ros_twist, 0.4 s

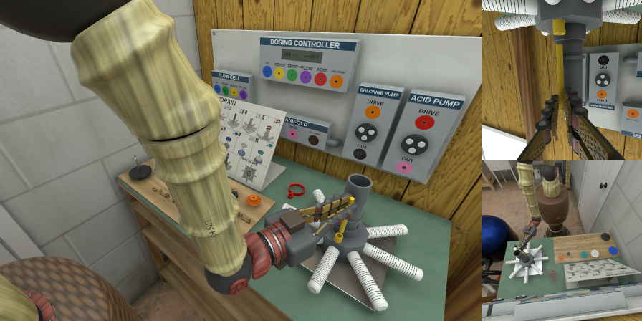R 520 -378 208, 82 -58 1, 58 82 0, 8. Base. Camera 113 -348 571, 73 39 -56, 45 -89 -3

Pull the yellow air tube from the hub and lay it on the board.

twist: {linear: {x: -0.015, y: 0.043, z: -0.012}, angular: {x: 0.07, y: 0.33, z: 0.04}}
gripper: {position: 0.000}
cmd_vel: {linear: {x: 0.000, y: 0.000}, angular: {z: 0.000}}
